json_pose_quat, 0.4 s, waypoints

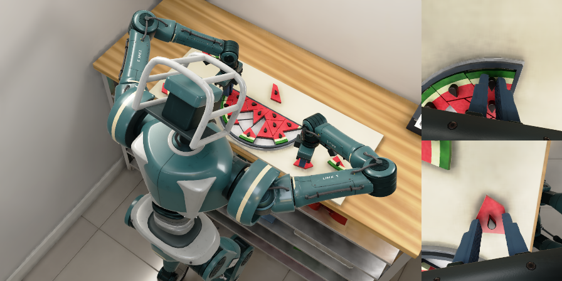R 383 -217 39, 0 1 -100, -97 -22 0, 30. L 467 158 52, -1 -1 -100, 100 -2 -1, 11. Base. Camera -519 -471 1521, 44 32 -84, 58 -81 0
{"right": {"position": [0.383, -0.217, 0.039], "rotation": [0.002, -0.782, 0.623, 0.003], "gripper": 0.030}, "left": {"position": [0.467, 0.158, 0.052], "rotation": [0.001, 0.714, 0.700, -0.009], "gripper": 0.011}, "base": [0.000, 0.000, 0.000]}

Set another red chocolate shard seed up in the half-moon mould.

{"right": {"position": [0.383, -0.217, 0.038], "gripper": 0.008}, "left": {"position": [0.467, 0.159, 0.051], "rotation": [0.001, 0.714, 0.700, -0.008], "gripper": 0.021}}
